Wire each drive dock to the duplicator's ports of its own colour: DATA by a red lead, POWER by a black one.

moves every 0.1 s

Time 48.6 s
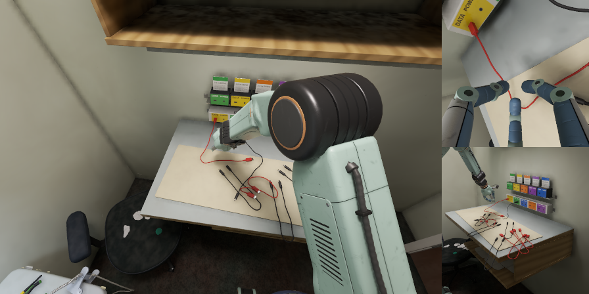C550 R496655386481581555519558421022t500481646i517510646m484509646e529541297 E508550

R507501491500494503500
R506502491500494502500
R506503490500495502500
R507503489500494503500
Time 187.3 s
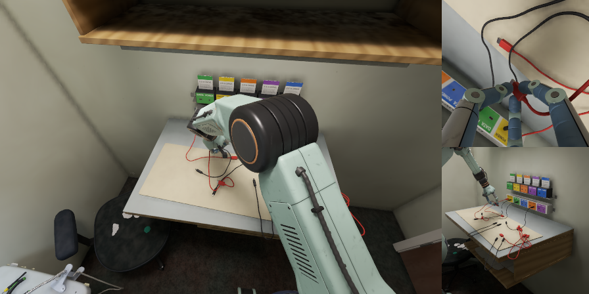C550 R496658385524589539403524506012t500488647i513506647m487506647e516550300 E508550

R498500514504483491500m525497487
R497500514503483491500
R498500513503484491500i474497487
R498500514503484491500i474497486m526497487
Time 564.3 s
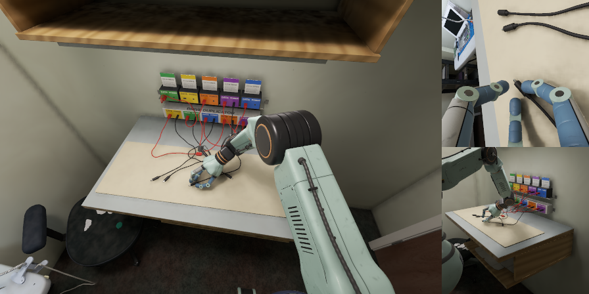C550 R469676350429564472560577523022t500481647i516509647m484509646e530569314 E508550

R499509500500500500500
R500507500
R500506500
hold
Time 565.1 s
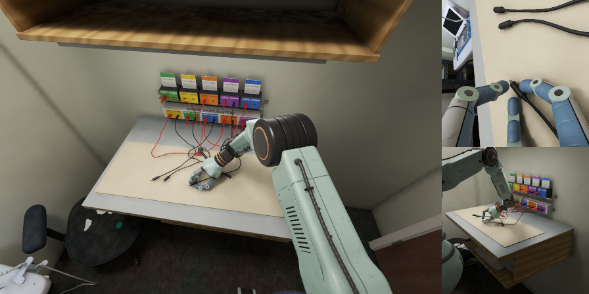C550 R468678350428564472560577523020t500481647i516506646m484506646e529571315 E508550

Ri501507501m500507502
hold
Ri501508502m499508502
Ri487495498m512496498
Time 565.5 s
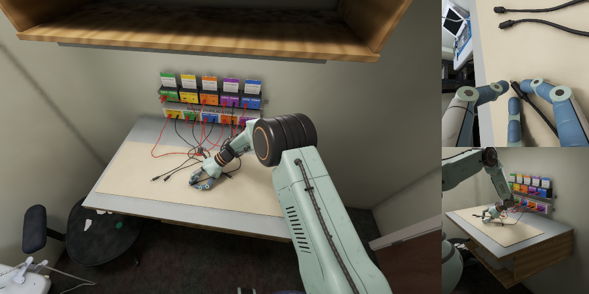C550 R468678350428564472560577524020t500481647i517507646m484507646e529571315 E508550

Ri481492491m519491490
Rm518492490
Ri487498493m513497493
Ri488501495m512501495
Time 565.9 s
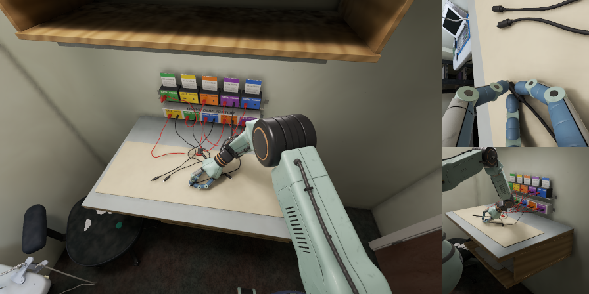C550 R468679350429564472560577523011t500481647i511501644m490501644e529572315 E508550

hold
Ri488500495
hold
hold
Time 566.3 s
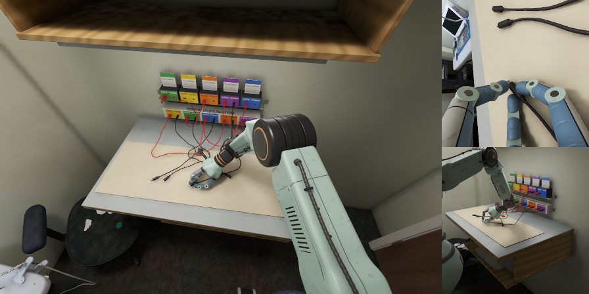C550 R468679350429564472560577523012t500481647i511503645m490502644e529572315 E508550

hold
hold
R500498500
R500496500
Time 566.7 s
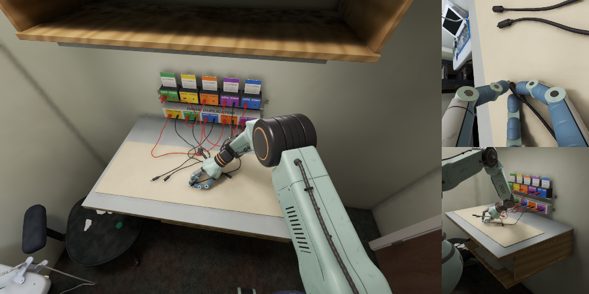C550 R468679350429564472560577523012t500481647i512503645m490502644e529571315 E508550

R500493500
R500490500
R500486500
R500482500
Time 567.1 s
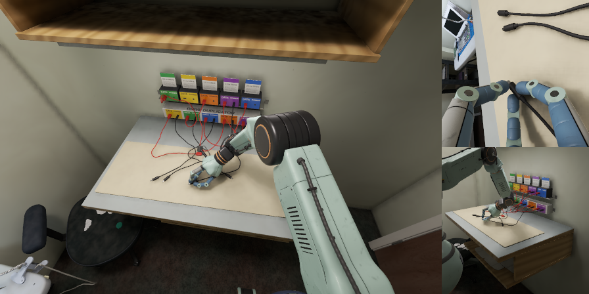C550 R468674350429564472560577523012t500481647i512503645m490502644e529568314 E508550

R500482500
R500484500
R500490499
hold
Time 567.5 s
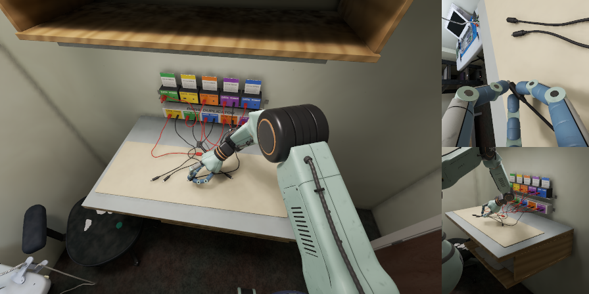C550 R469668350429564472560577523012t500481647i512503645m490502644e530563312 E508550

R500500500
hold
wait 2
Ri480493487m520493486
Ri479492486m521493486
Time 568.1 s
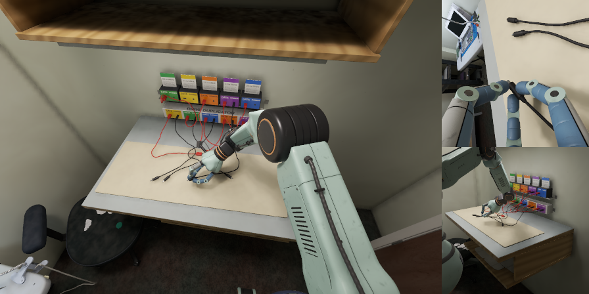C550 R469668350429564472560577523011t500481647i511502645m490502644e530563312 E508550

hold
Ri480497488m519497489
hold
Ri480498489m519499490
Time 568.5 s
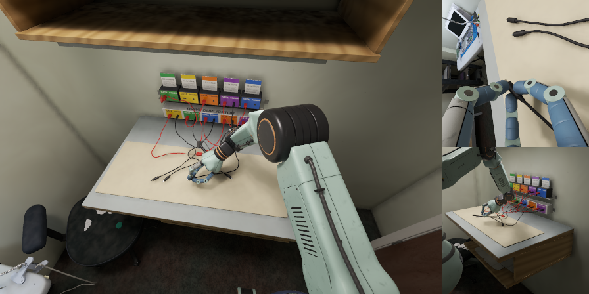C550 R469668350429564472560577523011t500481647i511499643m491499642e530563312 E508550

hold
hold
hold
R501489501501508499500
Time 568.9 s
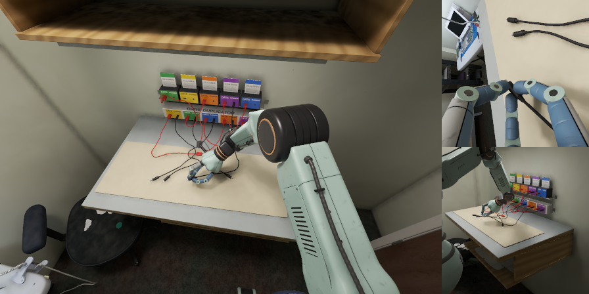C550 R469668350429564472560577523011t500481647i511499643m490499643e530563312 E508550

R502477503501516497500
R504471503502518496500
R504473504502518497500
R504473506503519497500
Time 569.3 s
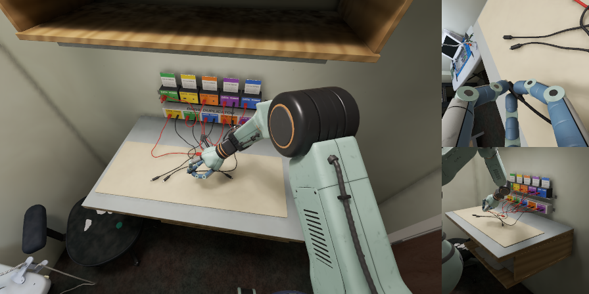C550 R470657352427568492567574509011t500481647i511499643m490499643e532548304 E508550

R504473507503519496500
R505473508503518497500
R505474509504518497500
R505475510504519497500
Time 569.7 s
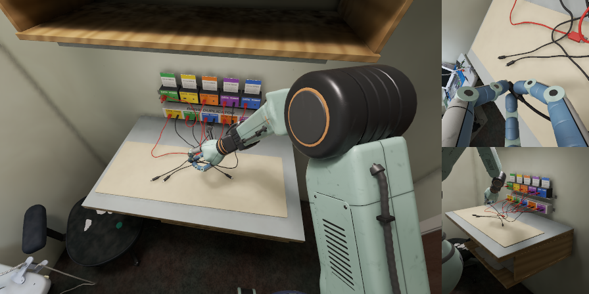C550 R472646356431571516571570493011t500481647i511499643m490499643e533535293 E508550

R506474512504519497500
R506474513504519497500
R506477515503518498500
R506479519503519499500
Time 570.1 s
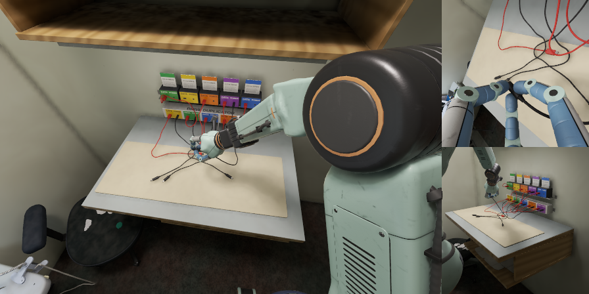C550 R475635362442572537569568476011t500481647i511499643m490499643e534527284 E508550

R506483522503519499500
R506487525502519498500
R505491526501519499500
R504495528500520499500
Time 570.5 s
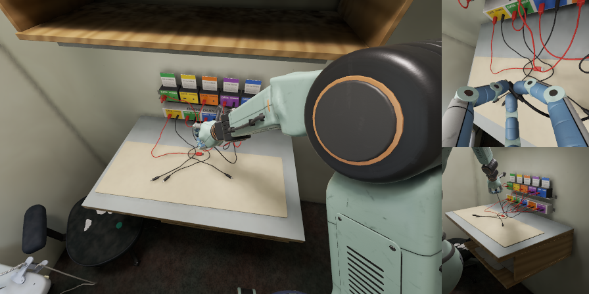C550 R478629373456572554561568460011t500481647i511499643m490499643e532525281 E508550

R503498530500520499500
R503499529500519500500
R503500529501519501500
R503499528501519501500
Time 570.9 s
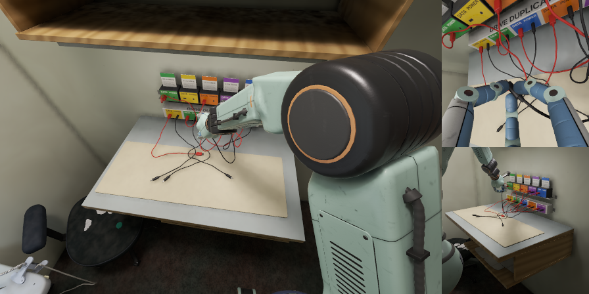C550 R481629385473572564547568443011t500481647i511499643m490499643e528529285 E508550

R502499527502518501500
R503500527502518501500
R503500527501518502500
R502501525501517503500
